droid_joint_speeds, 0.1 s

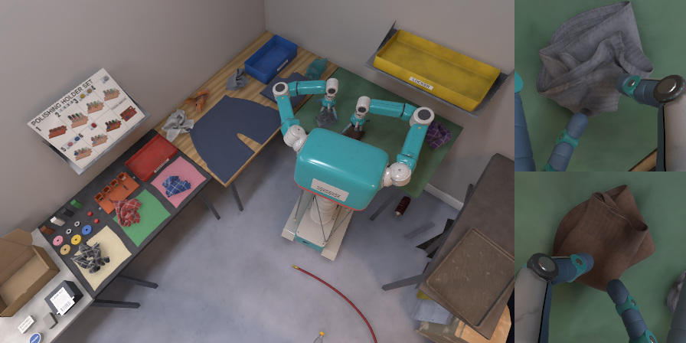R joints 105 28 -77 104 102 -85 44, 359 10 899, 0 -1 -100, 60 80 0, 20, tips 0 -17 123, 95 0 110, 0 17 123, -95 0 110. L joints 78 59 -55 116 -86 100 -133, 417 211 896, 0 1 -100, -90 43 0, 37, tips 0 26 123, 90 0 114, 0 -25 123, -94 0 110. Torso joints 327. Base. Camera -753 -31 2350, 37 27 -89, 46 -89 -8

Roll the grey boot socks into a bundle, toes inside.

[0.00, 0.00, 0.00, 0.00, 0.00, 0.00, 0.00, 0.84, 0.000, 0.000, 0.000, 0.000, 0.000, 0.000, 0.000, 0.000, 0.000, 0.000, 0.000, 0.000, -0.18, 0.11, -0.03, 0.15, -0.16, -0.12, -0.55, 0.68, 0.000, 0.000, 0.000, 0.000, 0.000, 0.000, 0.000, 0.000, 0.000, 0.000, 0.000, 0.000, 0.000, 0.000, 0.000, 0.00]
